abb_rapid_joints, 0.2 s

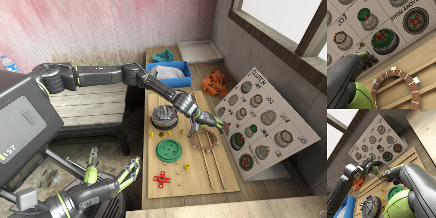R joints 34 23 -24 123 65 -62 87, 430 28 1077, -19 97 -11, 96 16 -24, 96, tips 15 -12 123, 21 106 124, 4 106 125, -13 107 122, -28 104 102. L joints 75 43 -78 71 47 -67 61, 653 344 871, 1 1 -100, -90 -44 -2, 96, tips 15 26 115, 22 -119 115, 4 -120 116, -13 -121 113, -28 -117 92. Torso joints 382. Base. Camera 648 -151 1477, -26 68 -69, 95 32 -4
T_ROB_R: MoveAbsJ [34.0,23.0,-24.3,123.4,64.9,-61.8,87.3], vmax, fine, tool0;
T_ROB_R: g_MoveTo 96.0;
T_ROB_R: Set_thumb [14.9,-12.0,123.1];
T_ROB_R: Set_index [21.1,105.6,124.2];
T_ROB_R: Set_middle [3.9,106.3,125.3];
T_ROB_R: Set_ring [-12.6,106.7,121.6];
T_ROB_R: Set_little [-28.1,104.4,102.2];
T_ROB_L: MoveAbsJ [75.3,42.9,-78.5,70.5,46.6,-66.6,60.6], vmax, fine, tool0;
T_ROB_L: g_MoveTo 96.0;
T_ROB_L: Set_thumb [14.9,26.2,114.7];
T_ROB_L: Set_index [21.5,-119.4,115.0];
T_ROB_L: Set_middle [3.6,-120.2,116.3];
T_ROB_L: Set_ring [-12.9,-120.6,112.9];
T_ROB_L: Set_little [-28.4,-117.3,92.1];
Set_torso [381.8];
Set_base [0.0,0.0,0.0];

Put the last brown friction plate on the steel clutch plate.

T_ROB_R: MoveAbsJ [34.0,23.0,-24.3,123.3,64.9,-61.8,87.2], vmax, fine, tool0;
T_ROB_L: MoveAbsJ [74.4,42.7,-81.0,69.1,46.4,-63.1,62.2], vmax, fine, tool0;
T_ROB_L: Set_thumb [14.8,26.3,114.6];
T_ROB_L: Set_index [21.4,-119.0,115.6];
T_ROB_L: Set_middle [3.6,-120.2,116.2];
T_ROB_L: Set_ring [-12.8,-120.6,112.8];
T_ROB_L: Set_little [-28.4,-117.4,92.0];
Set_base [0.0,-0.1,0.0];
